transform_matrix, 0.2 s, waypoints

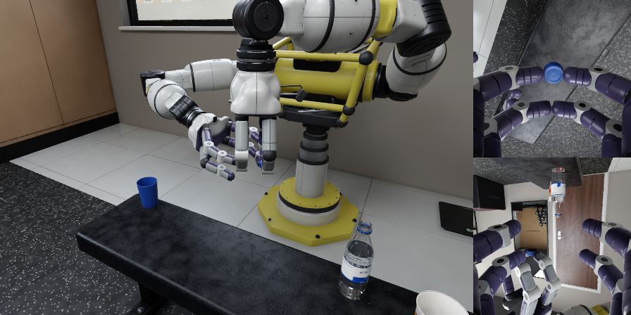R 790 4 692, 30 92 -25, -95 31 0, 100, tips 29 -63 234, 29 63 235, -29 63 235, -29 -63 235. L 899 84 739, 1 0 -100, 88 48 1, 26, tips 29 27 211, 29 -24 211, -29 -13 206, -29 12 207. Camera 1478 376 1070, -78 -46 -43, -50 86 -1
right matrix: -0.079 -0.951 0.300 0.790 -0.242 0.310 0.919 0.004 -0.967 0.000 -0.254 0.692; gripper: 0.100; thumb: 0.029 -0.063 0.234; index: 0.029 0.063 0.235; middle: -0.029 0.063 0.235; ring: -0.029 -0.063 0.235
left matrix: -0.483 0.876 0.008 0.899 0.876 0.483 -0.002 0.084 -0.005 0.006 -1.000 0.739; gripper: 0.026; thumb: 0.029 0.027 0.211; index: 0.029 -0.024 0.211; middle: -0.029 -0.013 0.206; ring: -0.029 0.012 0.207

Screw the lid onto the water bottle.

right matrix: -0.081 -0.946 0.313 0.799 -0.245 0.323 0.914 0.047 -0.966 -0.002 -0.258 0.670; thumb: 0.029 -0.063 0.235; index: 0.029 0.062 0.235; middle: -0.029 0.062 0.235; ring: -0.029 -0.062 0.235
left matrix: -0.508 0.861 0.007 0.898 0.861 0.508 -0.002 0.088 -0.005 0.005 -1.000 0.739; gripper: 0.011; thumb: 0.029 0.020 0.208; index: 0.029 -0.013 0.206; ring: -0.029 0.012 0.206
